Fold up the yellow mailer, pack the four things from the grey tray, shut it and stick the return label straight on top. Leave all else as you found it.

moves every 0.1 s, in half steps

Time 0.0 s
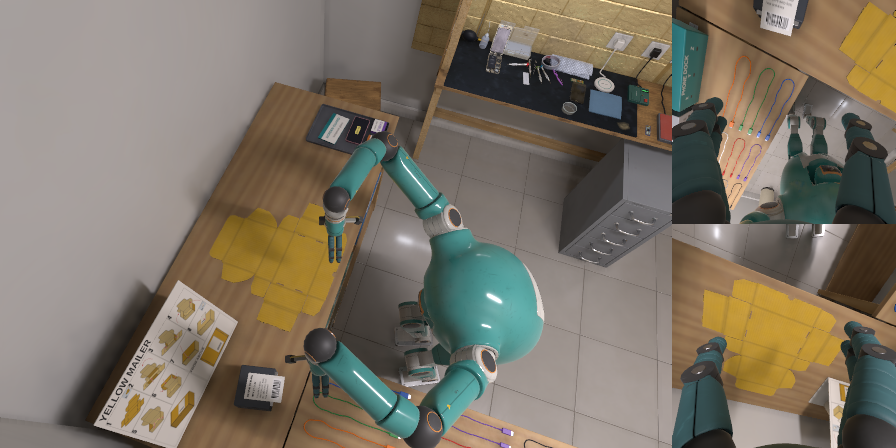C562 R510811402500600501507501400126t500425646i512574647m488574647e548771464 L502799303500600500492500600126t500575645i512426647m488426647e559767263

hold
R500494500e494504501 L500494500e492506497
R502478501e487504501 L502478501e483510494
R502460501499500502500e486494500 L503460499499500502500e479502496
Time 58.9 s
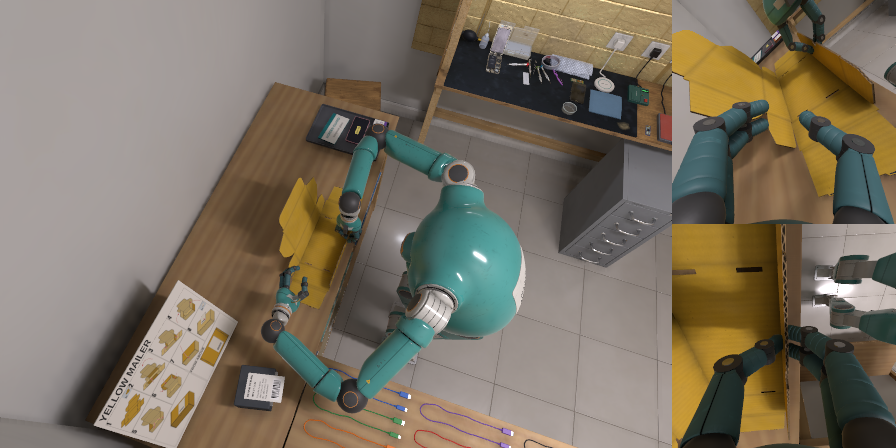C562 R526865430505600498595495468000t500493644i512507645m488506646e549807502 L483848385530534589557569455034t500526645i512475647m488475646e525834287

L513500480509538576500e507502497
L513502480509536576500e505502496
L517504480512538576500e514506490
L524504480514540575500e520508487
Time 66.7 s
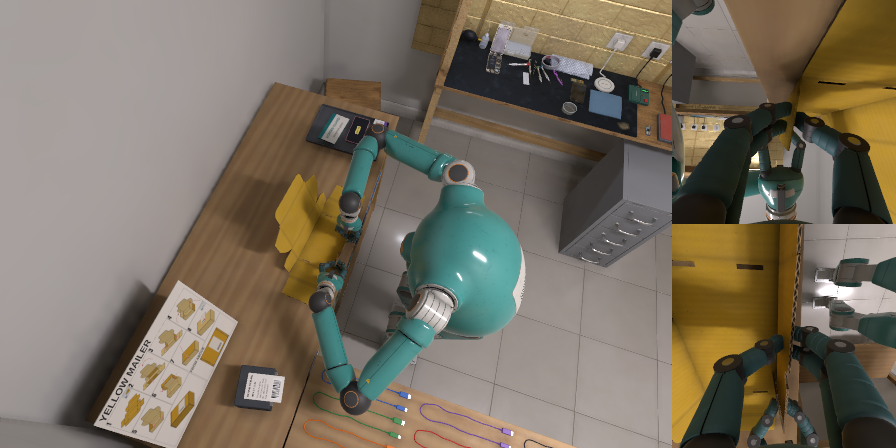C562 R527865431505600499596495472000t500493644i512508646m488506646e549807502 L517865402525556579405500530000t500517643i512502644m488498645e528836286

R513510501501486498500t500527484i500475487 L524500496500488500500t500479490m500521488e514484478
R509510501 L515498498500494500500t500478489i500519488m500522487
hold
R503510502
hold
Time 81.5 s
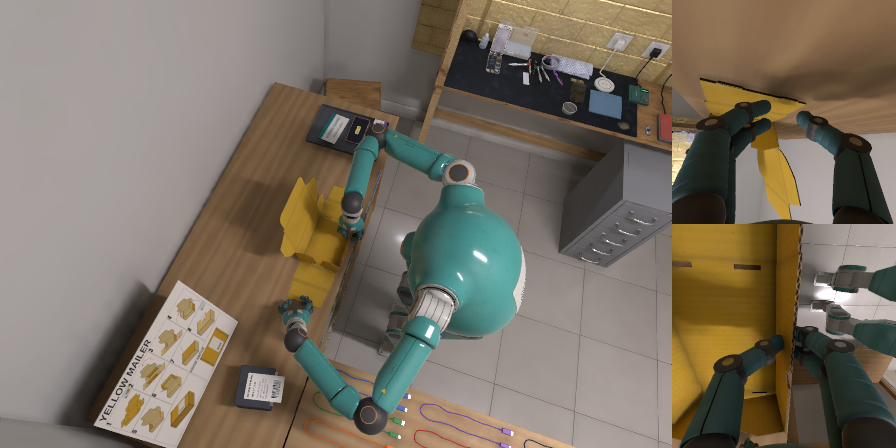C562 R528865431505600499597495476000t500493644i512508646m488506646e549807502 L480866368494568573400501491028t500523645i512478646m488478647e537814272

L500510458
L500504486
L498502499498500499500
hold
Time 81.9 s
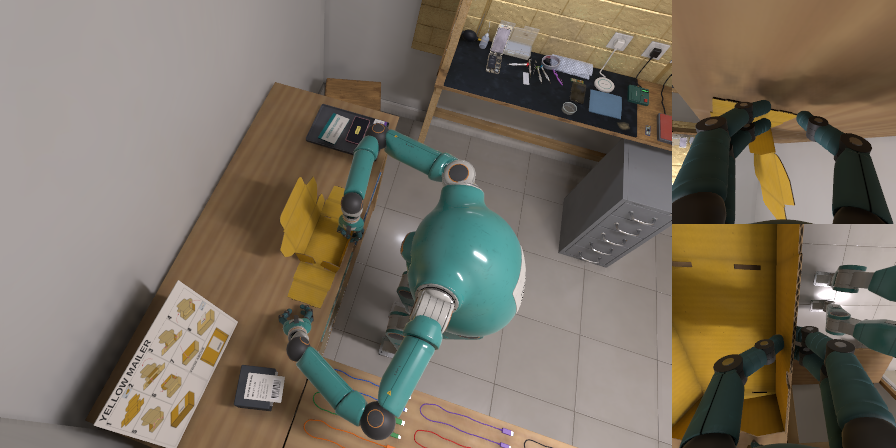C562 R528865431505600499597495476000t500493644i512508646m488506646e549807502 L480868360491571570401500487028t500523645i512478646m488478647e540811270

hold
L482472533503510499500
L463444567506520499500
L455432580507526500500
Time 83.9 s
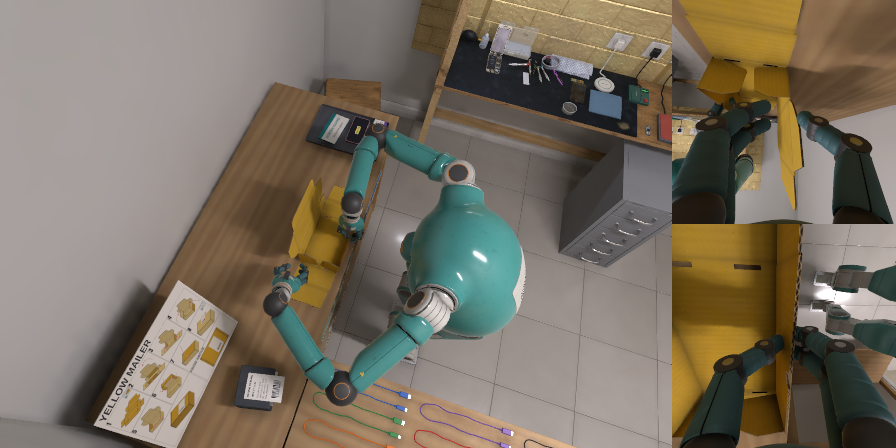C562 R528865431505600499597494476000t500493644i512508646m488506646e549807502 L478845387515564575402501519029t500523645i512478646m488478647e519821289

L503562412493472500500
L510572416493472500500
L512574420493472500500
L512572425492474502500
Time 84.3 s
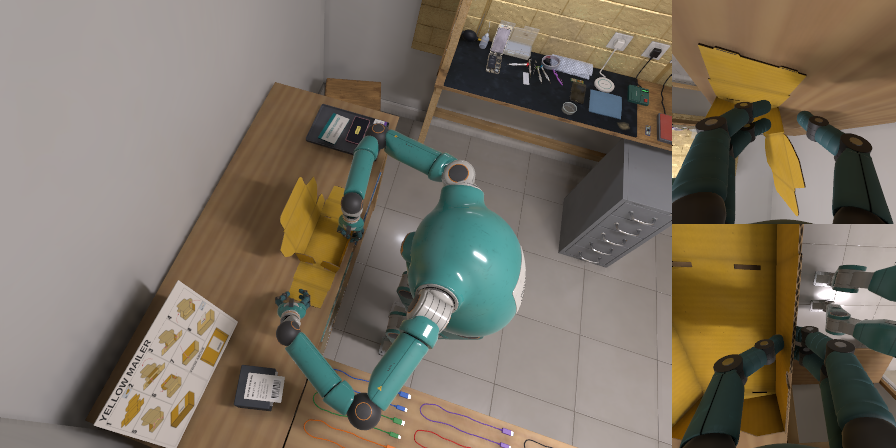C562 R528865431505600499597495476000t500493644i512508646m488506646e549807502 L479859369499568573400501498029t500523645i512478646m488478647e533815274

L510564435493478500500e546470468
L505538461496488500500
L501512487
hold
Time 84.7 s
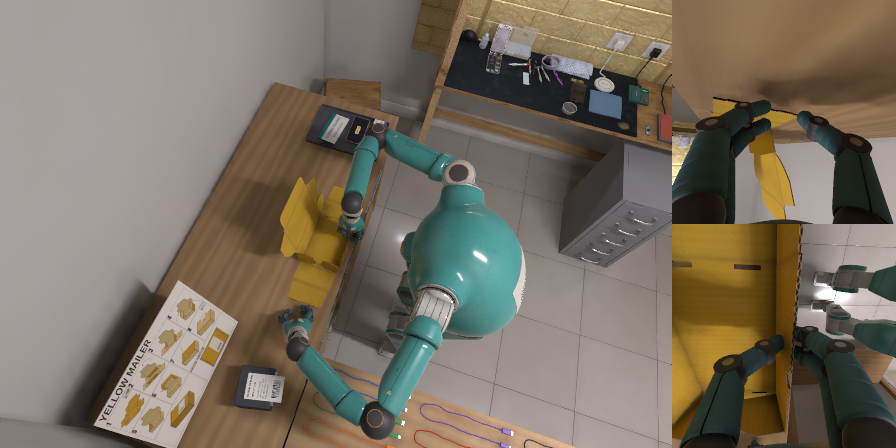C562 R528865431505600499597495476000t500493644i512508646m488506646e549807502 L480868360491571570401500488029t500523645i512478646m488478647e540811270

hold
L499490502503504499500t500504500i500496500m500496500
Ri500472482m500476487 L500480504506510499500t500513500i500487500m500487500
L500476507507514500500t500521500i500480500m500479500
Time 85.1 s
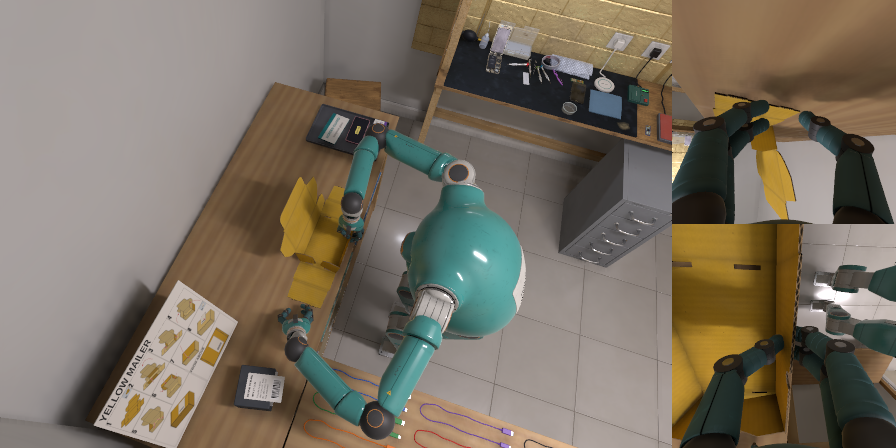C562 R528865431505600499597495476000t500493644i512508646m488506646e549807502 L480866360494569572400501491037t500528646i512474646m488474647e539812270

L501476510507514500500t500525500i500475500m500475500
L504480512507512500500t500527500i500473500m500473500
L507484516507514500500t500528500i500472500m500475500
L506490520508514498500t500526498i500476499m500472498
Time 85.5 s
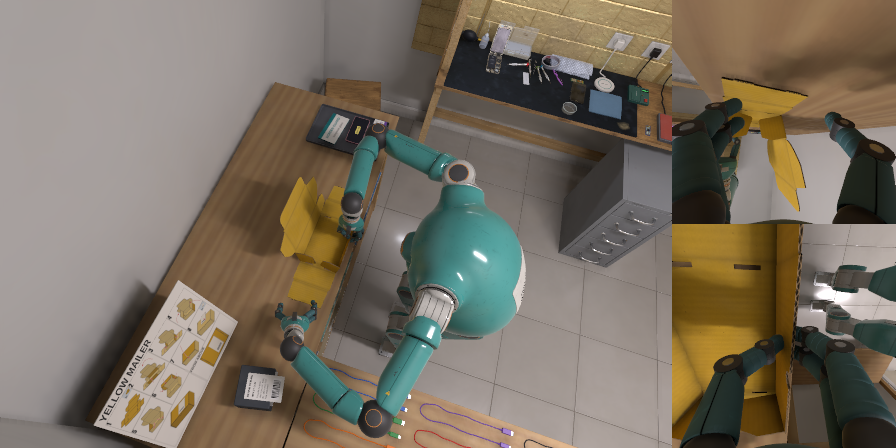C562 R528865431505600499597495476000t500493644i512508646m488506646e549807502 L482861363501565576400501501101t500560646i512442647m488442648e538815271

L507494523507512497500t500523494i500473492m500472492
L507496526506512499500t500524487i500472486m500472486
L510498525507514500500t500524484i500472484m500474484
L510500525507514500500t500519486
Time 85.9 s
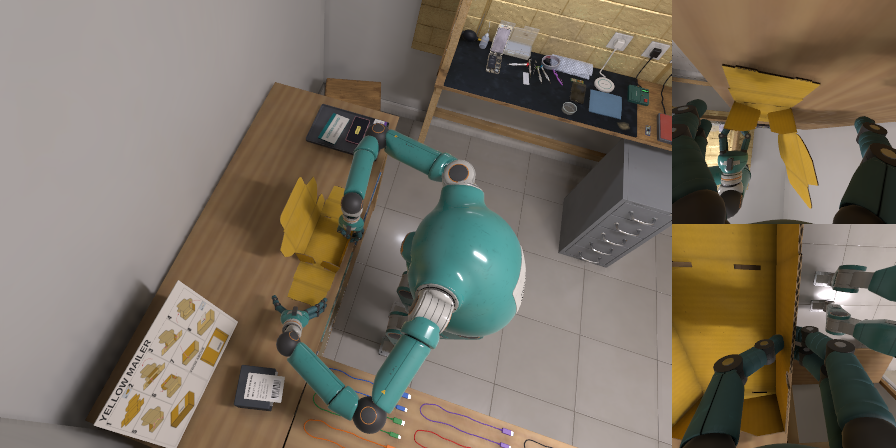C562 R528865431505600499597495476000t500493644i512508646m488506646e549807502 L483860368508562578400501510126t500586638i512413638m488413639e535820274

L508502524507512500500t500511491
L508502524507512500500t500504496
L507500526508514498500e485518517
L507500526507514497500
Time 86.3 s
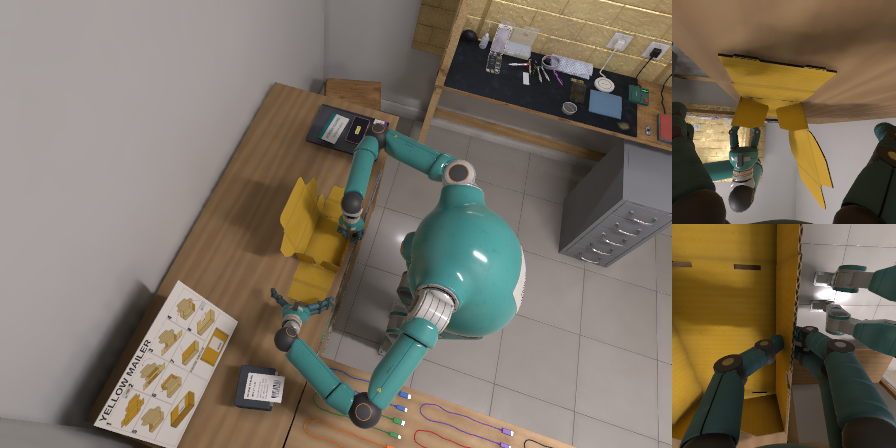C562 R528865431505600499597495476000t500493644i512508646m488506646e549807502 L486859373518557580402501521126t500601627i512399630m488399630e532825278

L508502524507512500500
L510502525507512500500
L508500524507512500500
L508500524506510499500
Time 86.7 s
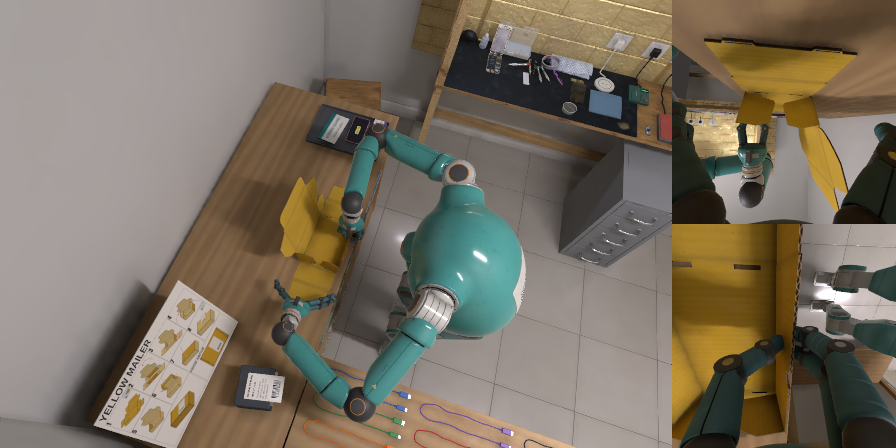C562 R528865431505600499597495476000t500493644i512508646m488506646e549807502 L488859379525553581405500530126t500601627i512399630m488399630e530830282

L508502524503506499500
L508502524
L509502527
L507504526
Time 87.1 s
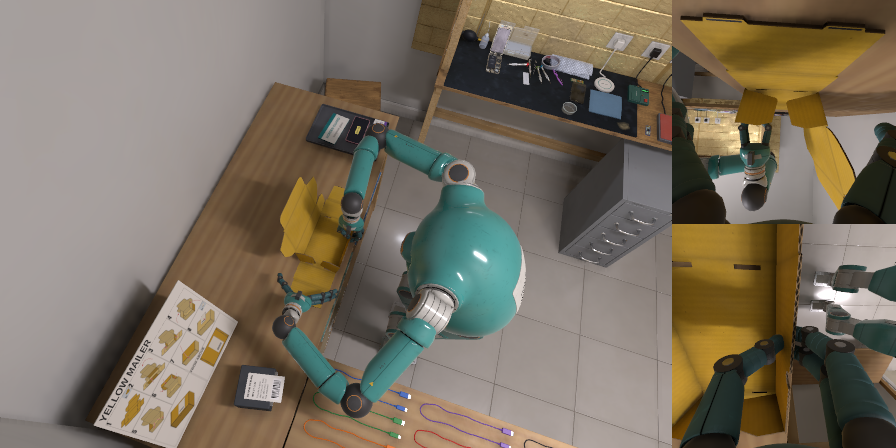C562 R528865431505600499597495476000t500493644i512508646m488506646e549807502 L490860384528551581405500532126t500601627i512399630m488399630e528832284

L508504524
L508504524
L507506526
L507506526e490502508
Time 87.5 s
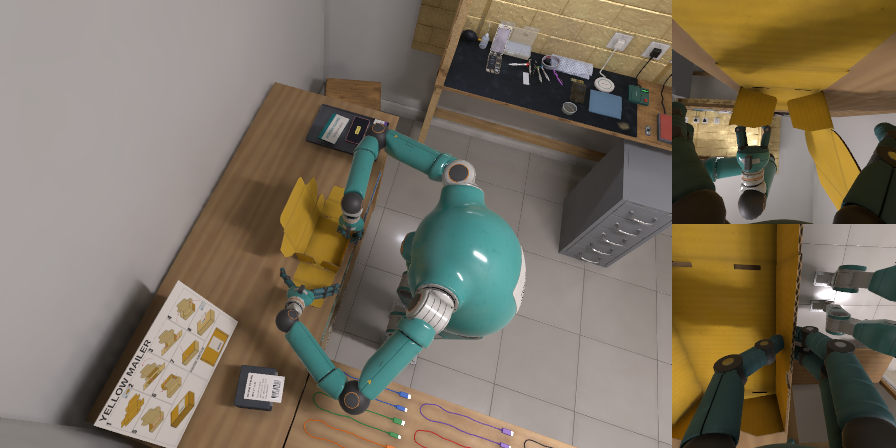C562 R528865431505600499597495476000t500493644i512508646m488506646e549807502 L492861389528551581405500532126t500601627i512399630m488399630e527834287

L507506526
L506506525
L506506525
L507508526
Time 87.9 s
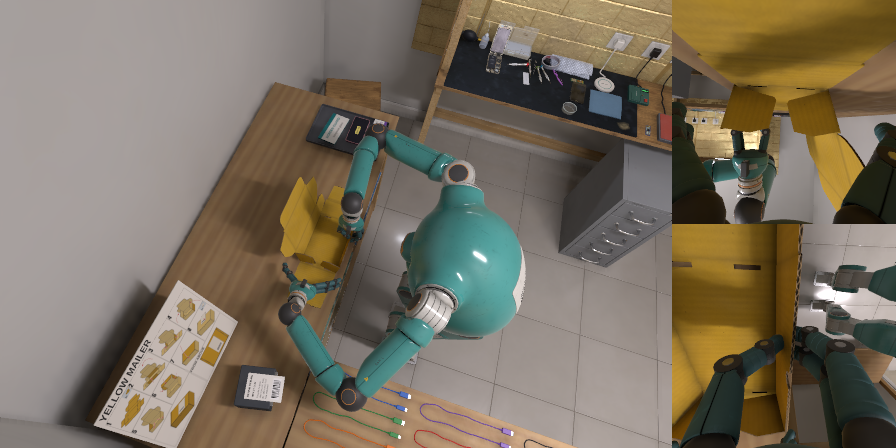C562 R528865431505600499597495476000t500493644i512508645m488506646e549807502 L494862394528552581405500532126t500601627i512399630m488399630e525835289

L509508527
L509508527
L509510527
L509510527
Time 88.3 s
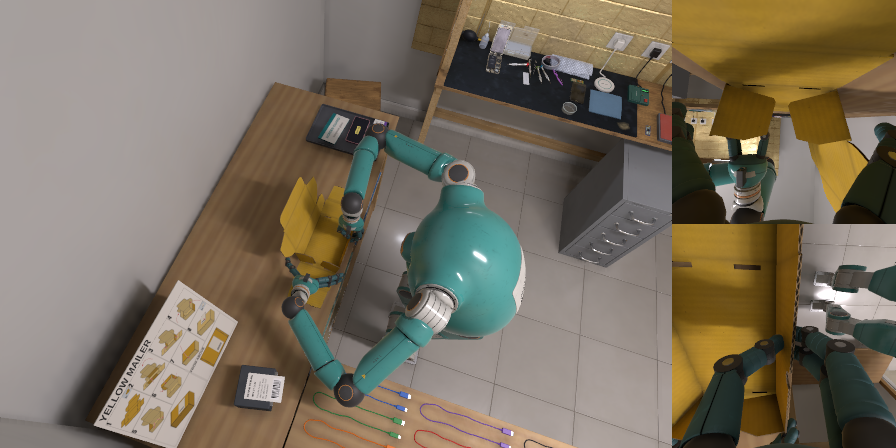C562 R528865431505600499597495476000t500493644i512508645m488506646e549807502 L496864400528551581405500532126t500601627i512399630m488399630e523838292

L506510528
L508508529
L507510526
L507508523
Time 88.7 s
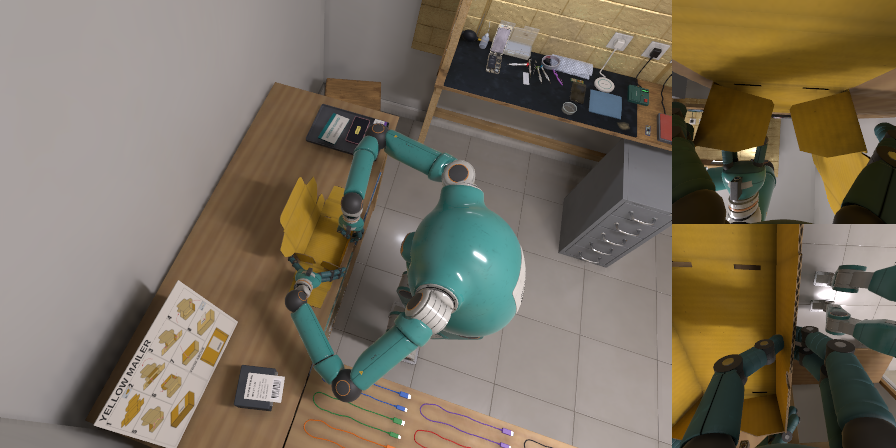C562 R528865431505600499597495476000t500493644i512508645m488506646e549807502 L498865406528551581405500532126t500601627i512399630m488399630e522840296

L504506517e495500508
hold
Lm500502502
Lm500503502
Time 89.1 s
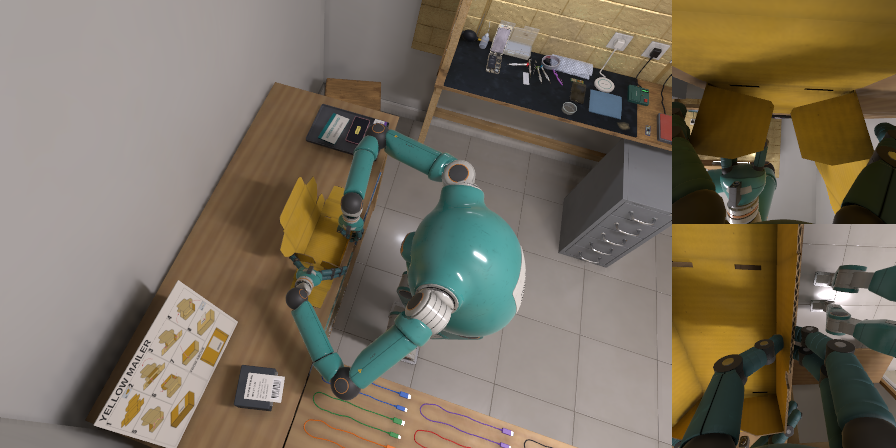C562 R528865431505600499597495476000t500493645i512507645m488506646e549807502 L499866408528551581406500533126t500601627i512399630m488397628e521840297

L500500504
Rt500523488i500473483m500478488 Lt500496504i500504502m500502501
Rt500519491i500476486m500481490 Lt500488510i500512507m500499500
Rt500516493i500478488m500483492 L498500503t500488510i500512507m500499499
Rt500514494i500480488m500485492 Lt500487510i500512508
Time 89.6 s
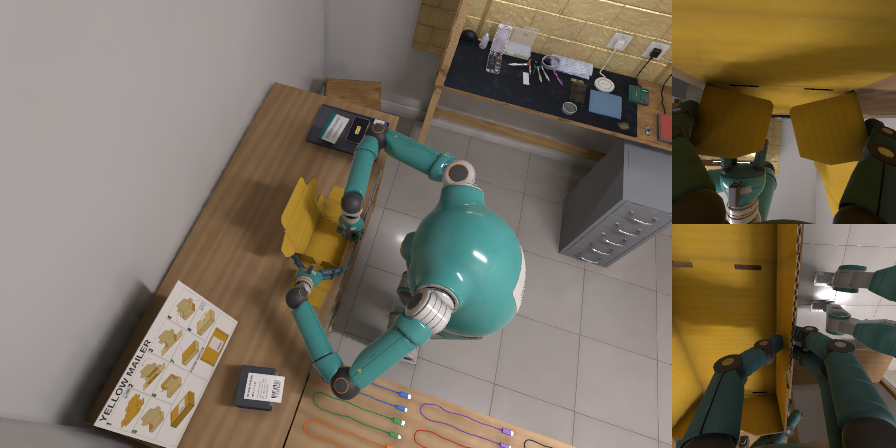C562 R528865431505600499597495476000t500492645i512507645m488505646e549807502 L499866408528551581406500533126t500592635i512410636m488396628e521840297

Rt500513494i500481489m500486493 Lt500501499i500511508
Rt500513495m500487494 Lt500498501i500502501m500502502
Rt500512495i500482490m500488494 Lt500497501i500502500m500502502
Ri500483491m500488495 L499500502t500495503i500502500m500503502
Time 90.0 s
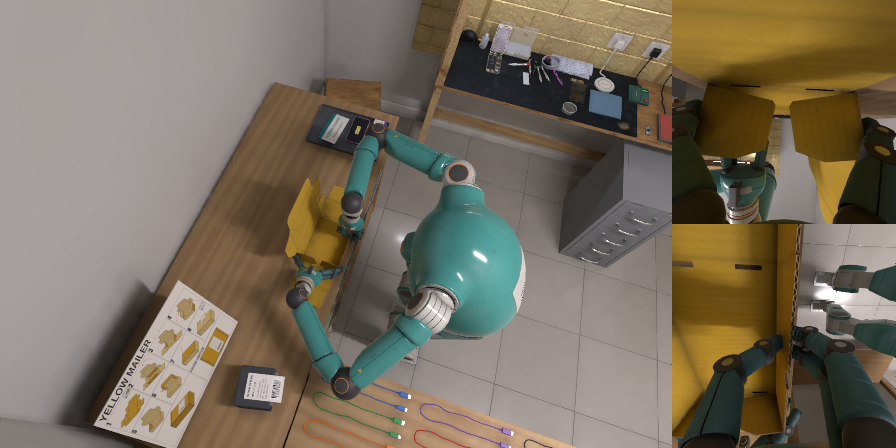C562 R528865431505600499597495476000t500492645i512507645m488505646e549807502 L499866408528551581406500533126t500589636i512412638m488397628e521840297

Ri500484491m500489495 L498498499i500503501m500504503
R500510500 L498498499t500498501i500504502m500504503
L498498499
R497508501t500511496i500484492 L498498496t500499501i500504502
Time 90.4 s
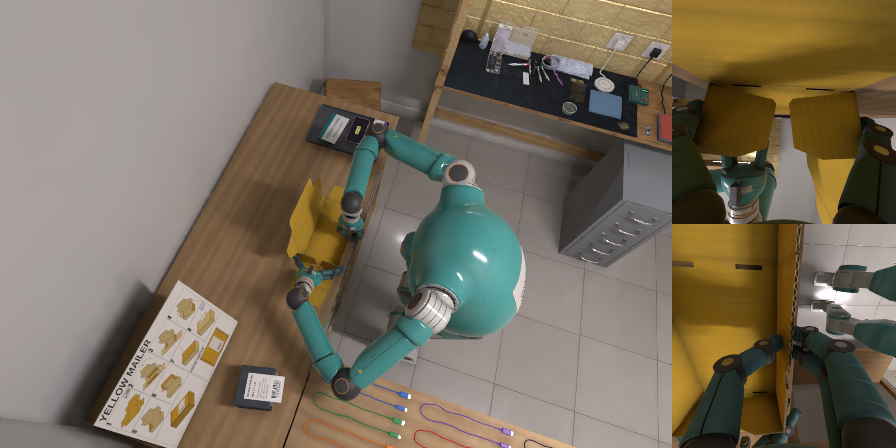C562 R528865431505600499597495476000t500492645i512508645m488506646e549807502 L499866408528551581405500533126t500587638i512414638m488400630e521840296

R496508502 L498498496
R496506502 L498498496t500498502i500501501m500502502
R494506501 L498498496t500496502i500502501m500503502
R493504503 L499498494t500495502i500503502m500504502
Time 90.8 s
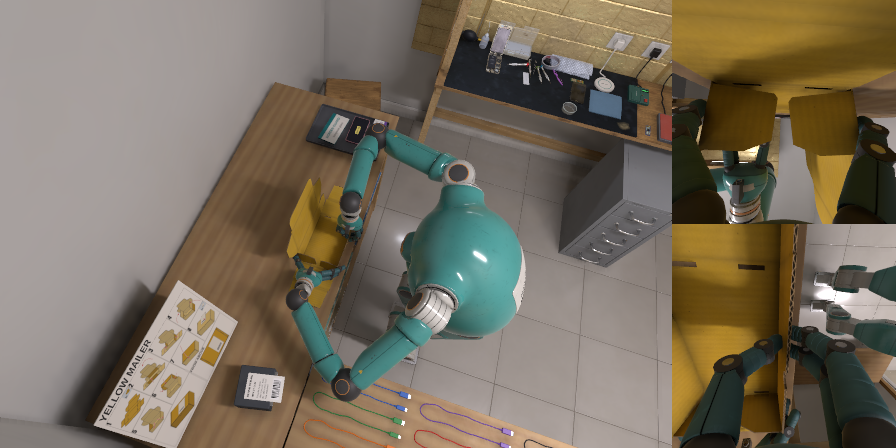C562 R527865431506600499597494476000t500492645i512508645m488506646e549806502 L498865407528551581405500532126t500584639i512416639m488403633e522840296

R493504503 L499498494t500494503i500504503m500504503
R494504501 Li500504502m500503502
R496502502 Lt500495503i500504502m500503502
Lt500494503i500505502m500504502
